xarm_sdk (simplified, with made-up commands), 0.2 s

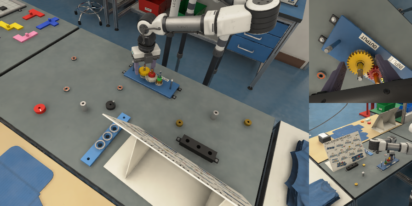R 562 -63 51, 0 -1 -100, -78 63 -1, 64. Base. Camera 1132 273 662, -56 -26 -79, -52 85 9
arm.set_servo_cartesian([562.3, -62.8, 50.8, -179.6, -0.3, -129.0])
arm.set_gripper_position(495)
base.move(0.0, 0.0, 0.0)

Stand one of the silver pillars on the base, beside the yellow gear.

arm.set_servo_cartesian([562.3, -62.8, 56.3, -179.6, -0.3, -129.0])
base.move(0.1, 0.0, 0.0)
